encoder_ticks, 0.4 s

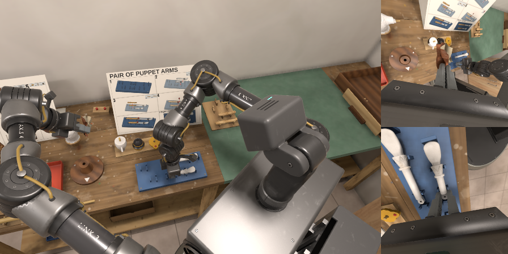R joints 89 6 -116 108 -65 -8 133, 417 -62 42, 0 0 -100, -85 53 0, 14. L joints 106 17 -107 53 -69 51 85, 650 123 311, -12 -57 -81, -75 -48 45, 2. Torso joints 740. Base. Camera 49 292 1047, 38 -47 -80, -73 -68 5
3066,2113,729,3273,1305,1957,3556,14,3254,2242,833,2652,1264,2631,3014,2,740,0,0,2048

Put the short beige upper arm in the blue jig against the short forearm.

3064,2117,731,3275,1309,1954,3558,27,3254,2242,832,2652,1264,2631,3014,0,739,0,0,2048
